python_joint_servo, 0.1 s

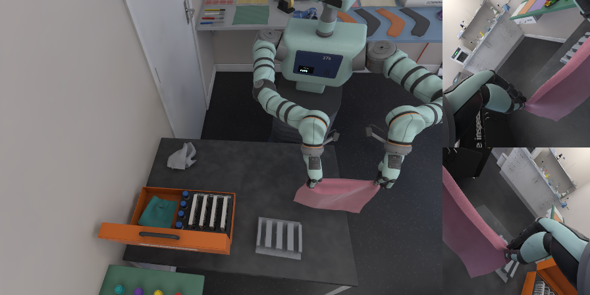R joints 94 11 -42 48 71 -92 59, 660 58 243, 0 -1 -100, 96 28 0, 0, tips 12 29 105, 17 40 105, 4 39 105. L joints 83 62 -51 90 93 -99 81, 618 250 270, 0 0 -100, -99 -12 0, 0, tips 11 -36 104, 19 -40 105, 2 -40 105. Torso joints 242. Base. Camera 1116 -37 1010, -54 -25 -80, -32 94 -8
right.servo_j([1.641, 0.189, -0.732, 0.832, 1.245, -1.611, 1.034])
right.gripper.move(0.000)
right.move_thumb(0.012, 0.029, 0.105)
right.move_index(0.017, 0.040, 0.105)
right.move_middle(0.004, 0.039, 0.105)
left.servo_j([1.441, 1.083, -0.898, 1.567, 1.625, -1.728, 1.411])
left.gripper.move(0.000)
left.move_thumb(0.011, -0.036, 0.104)
left.move_index(0.019, -0.040, 0.105)
left.move_middle(0.002, -0.040, 0.105)
torso.move(0.242)
base.move(0.000, 0.000, 0.000)

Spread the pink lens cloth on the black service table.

right.move_thumb(0.015, 0.052, 0.096)
right.move_index(0.016, 0.026, 0.098)
right.move_middle(0.005, 0.034, 0.101)
left.servo_j([1.442, 1.083, -0.898, 1.568, 1.625, -1.729, 1.412])
left.move_thumb(0.015, -0.057, 0.095)
left.move_index(0.016, -0.026, 0.097)
left.move_middle(0.004, -0.034, 0.102)
